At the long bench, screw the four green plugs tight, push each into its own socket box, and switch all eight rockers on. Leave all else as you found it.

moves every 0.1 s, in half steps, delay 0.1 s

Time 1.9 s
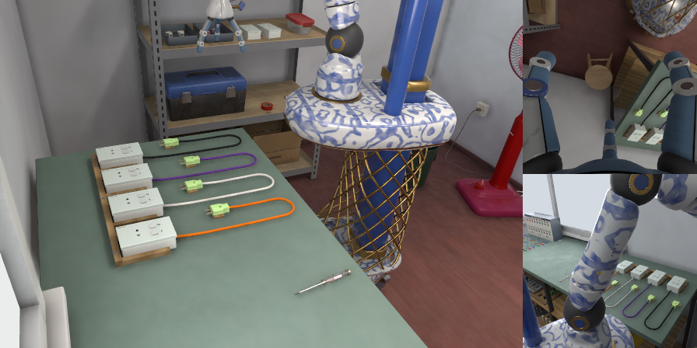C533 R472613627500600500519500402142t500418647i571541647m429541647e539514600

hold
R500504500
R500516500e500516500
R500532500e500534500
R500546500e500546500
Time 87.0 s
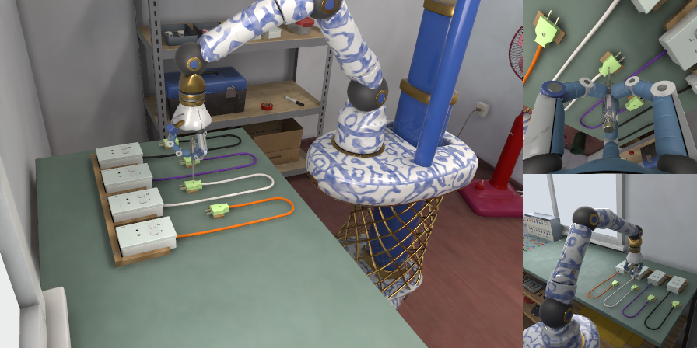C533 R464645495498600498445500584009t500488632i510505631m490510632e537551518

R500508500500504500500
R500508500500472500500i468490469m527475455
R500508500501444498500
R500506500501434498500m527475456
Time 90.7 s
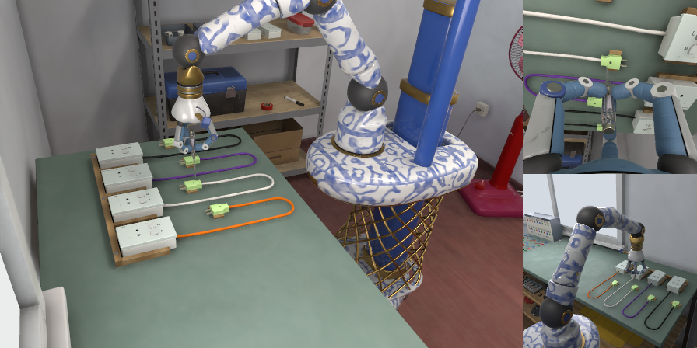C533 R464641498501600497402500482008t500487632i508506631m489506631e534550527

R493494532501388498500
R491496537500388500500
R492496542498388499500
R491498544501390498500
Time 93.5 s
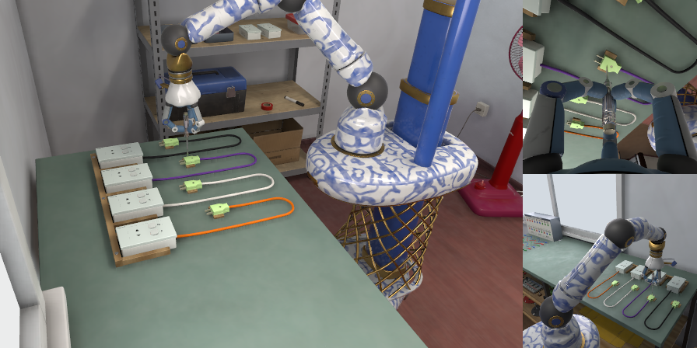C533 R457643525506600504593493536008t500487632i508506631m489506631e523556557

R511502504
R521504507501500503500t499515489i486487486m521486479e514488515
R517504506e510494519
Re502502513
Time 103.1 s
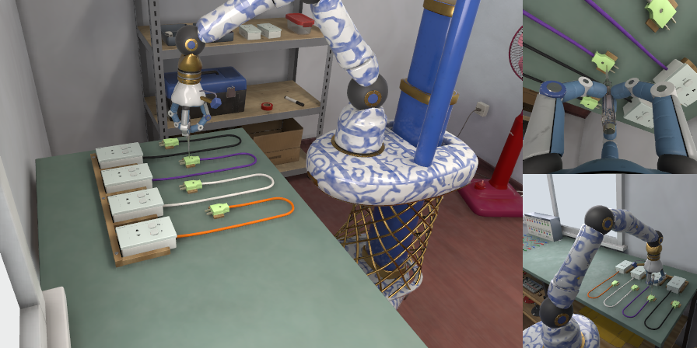C533 R457644524494600496413493451008t500487632i509505631m489506631e533548543

R507498498500396500500t499515490
R510502497500400500500t499515490
R505502498500434500500t499515490
Rt499515490
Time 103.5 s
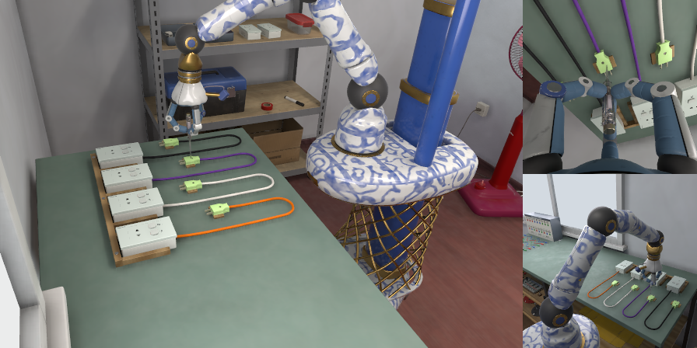C533 R459644524497600493464493407008t500487632i509505631m489506631e532548547

R500500500t499515490
Rt499515490
R500500500500492500500t499515490
R499498502500454500500t499515490
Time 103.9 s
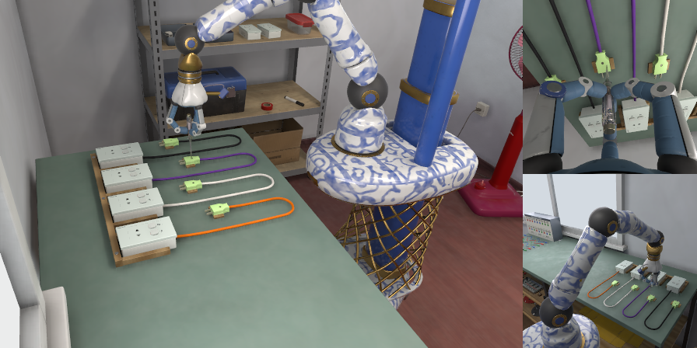C533 R459644524498600493469493405008t500487632i509505631m489506631e532548547

R496496505500414500500t499515490
R495496509500392500500t499515491
R493498508500388500500t499515491
R494502506500388500500t499515491
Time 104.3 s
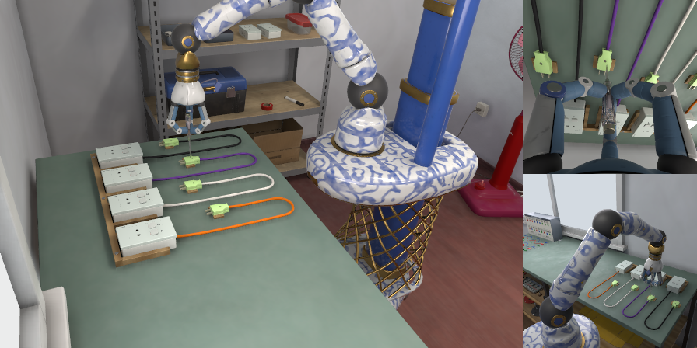C533 R458643525501600493520493402008t500487632i509505631m489506631e530550551

R492504506500396500500t499515491e477524528
R496502505500434500500t499515490e484516520
R499500502500474500500t499515490
Rt499515491i489491490
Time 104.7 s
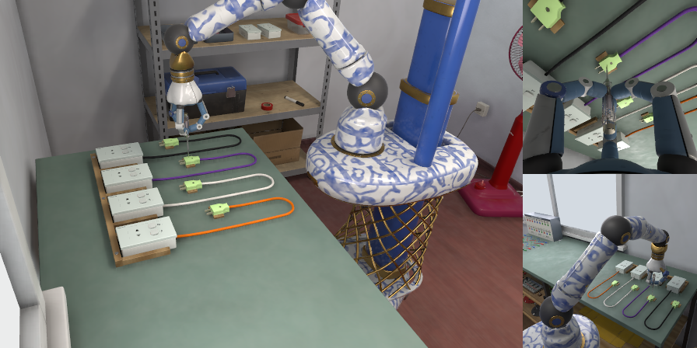C533 R457644526506600495577492437008t500487632i509505631m489506631e525554556

Rt499515491
R500500500500508500500t499515491
R500498500500540500500t499515490
R503496499500576500500t499515490m520482475
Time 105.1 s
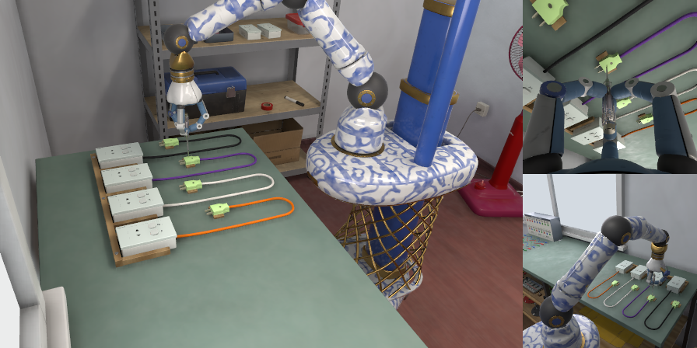C533 R457644526505600495576493435008t500487632i509505631m489506631e526554555

R503496497500596500500t499515490
R504498495500600500500t499515491
R501498496500600500500t499515491m520483476
R501500496500598500500t499515491
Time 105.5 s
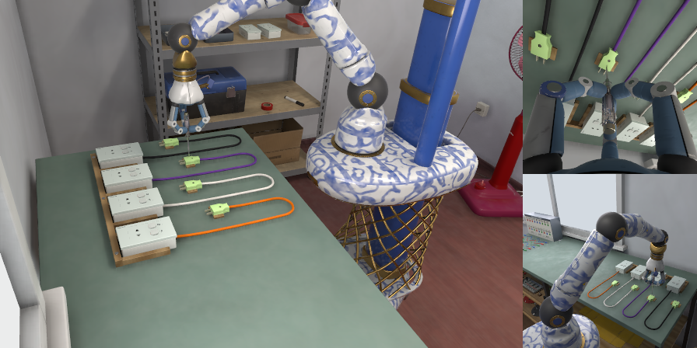C533 R458643525502600493527493404008t500487632i509505631m489506631e529551552

R501500496500600500500t499515491
R502500494500600500500t499515490m520482475
R501500496499600502500t499515490
R501502498499592502500t499515491
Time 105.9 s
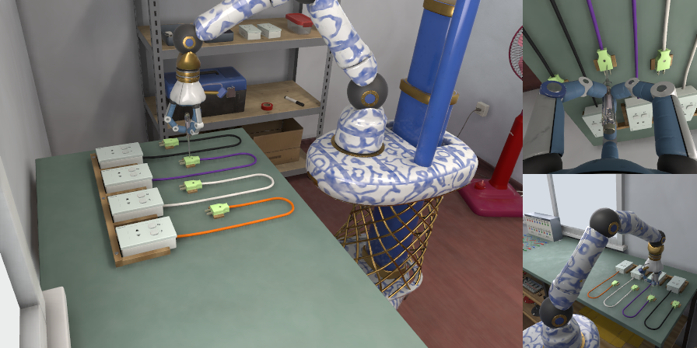C533 R458643524497600493457493410008t500487632i509505631m489506631e532549547

R498502499500558500500t499515491m520482476
R501500498500522500500t499515491
R500500500500504500500t499515490
Rt499515490m520483476
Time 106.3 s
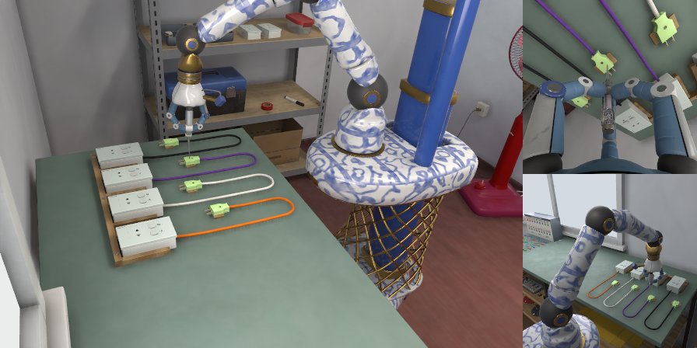C533 R458644524494600495423492437008t500487632i509505632m489505631e533547543

Rt499515490
R506500506502506501500t499515490
R511500512504510501500t499515490
R509502510504508499500t499515490
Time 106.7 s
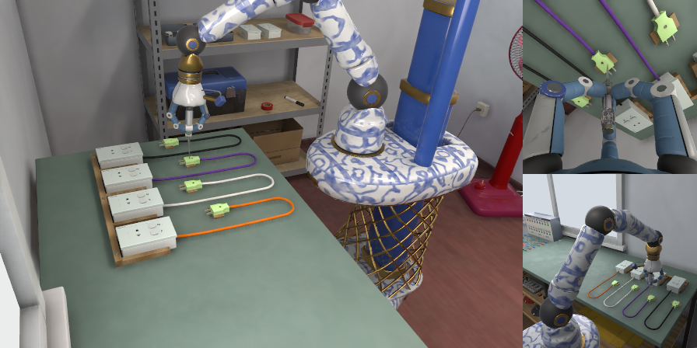C533 R458644525493600496421493439008t500487632i509505632m489505631e534547543

Rt499515490
R500502500t499515490
Rt499515490
Rt499515490
Rt499515490
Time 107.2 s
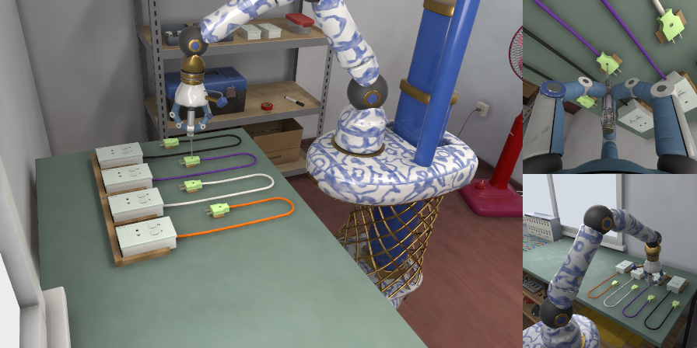C533 R459644526494600498419494441008t500487632i509505631m489505631e534547543

Rt499515490
R500502500t499515490
R500504500t499515490
R500506500t499515490
R500508500t499515490
Rt499515490
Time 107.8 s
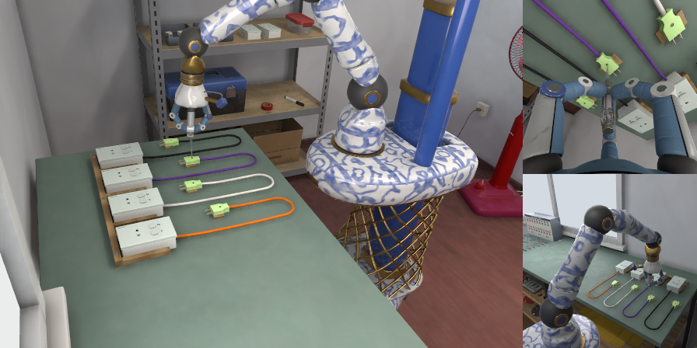C533 R459645526494600498419494441008t500487632i509505631m489505631e534547543

Rt499515490m519484477
Rt499515490
Rt499515490
R502506501500506500500t499515490
R502504501500532500500t499515490
R500504500500558500500t499515490m519484478
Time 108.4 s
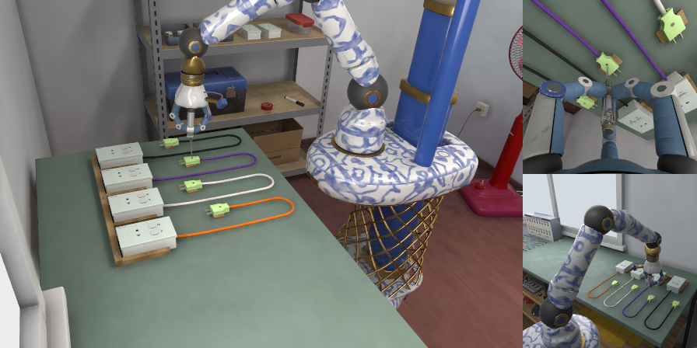C533 R459645526493600498417494444008t500487632i509505631m489505631e534547542

R500504500500568500500t499515490
R500504500500570500500t499515490
R500504500500568500500t499515490
R500504500500566500500t499515490
